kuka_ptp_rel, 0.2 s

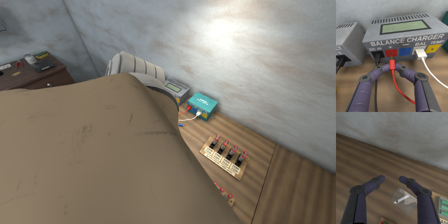R joints 27 46 -61 118 54 -96 131, 425 -377 1018, 52 -37 -77, -58 -82 0, 31, tips 0 -24 146, 0 24 146. L joints -32 31 47 56 -24 10 119, 163 760 876, 67 48 -56, 54 -84 -6, 7, tips 0 13 146, 0 -10 146. Torso joints 659. Base. Head 75 50. Camera 32 76 1524, 17 62 -77, 97 -26 0

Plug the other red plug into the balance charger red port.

R: GRIP(31.4)
L: PTP_REL {A1 0.87, A2 1.54, A3 -0.79, A4 -1.65, A5 -0.68, A6 -0.18, A7 0.11}
L: GRIP(0.0)
